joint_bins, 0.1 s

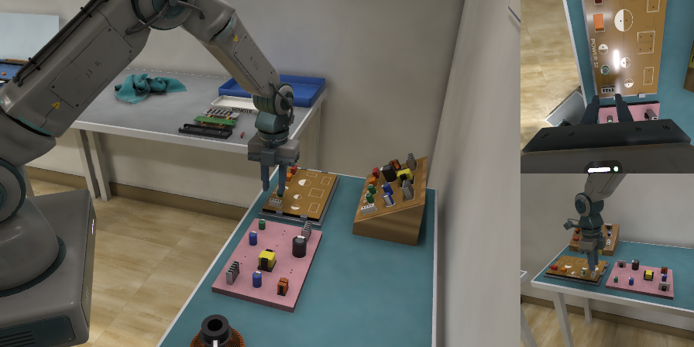R joints -11 46 14 94 -15 42 -22, 578 195 78, 1 0 -100, 81 -59 1, 28. Torso joints 488. Camera 307 -650 616, 24 84 -49, 96 -28 -2

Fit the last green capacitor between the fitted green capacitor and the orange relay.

134 122 127 143 127 119 125 66 128
